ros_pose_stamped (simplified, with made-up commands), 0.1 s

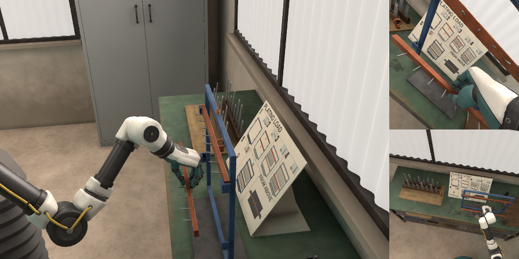R 523 -368 986, 2 -2 -100, 92 -39 2, 6, tips 15 35 124, 20 57 125, 4 55 125, -13 52 121, -28 52 109. Base. Camera -43 -1105 1681, 55 68 -49, 76 -64 -3
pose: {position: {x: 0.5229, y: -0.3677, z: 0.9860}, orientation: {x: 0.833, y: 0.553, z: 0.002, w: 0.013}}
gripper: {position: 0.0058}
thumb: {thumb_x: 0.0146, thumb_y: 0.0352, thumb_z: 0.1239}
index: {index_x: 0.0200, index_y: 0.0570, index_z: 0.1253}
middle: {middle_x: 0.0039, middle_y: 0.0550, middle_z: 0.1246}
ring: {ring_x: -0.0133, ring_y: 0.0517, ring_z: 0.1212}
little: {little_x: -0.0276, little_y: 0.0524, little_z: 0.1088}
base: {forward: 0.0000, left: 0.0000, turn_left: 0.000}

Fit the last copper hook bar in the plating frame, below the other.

pose: {position: {x: 0.5527, y: -0.3848, z: 0.9807}, orientation: {x: 0.835, y: 0.550, z: -0.008, w: 0.007}}
gripper: {position: 0.0000}
thumb: {thumb_x: 0.0139, thumb_y: 0.0695, thumb_z: 0.1068}
index: {index_x: 0.0197, index_y: 0.0317, index_z: 0.1125}
middle: {middle_x: 0.0048, middle_y: 0.0454, middle_z: 0.1197}
ring: {ring_x: -0.0117, ring_y: 0.0452, ring_z: 0.1183}
little: {little_x: -0.0267, little_y: 0.0520, little_z: 0.1087}
base: {forward: -0.0002, left: -0.0002, turn_left: 0.000}
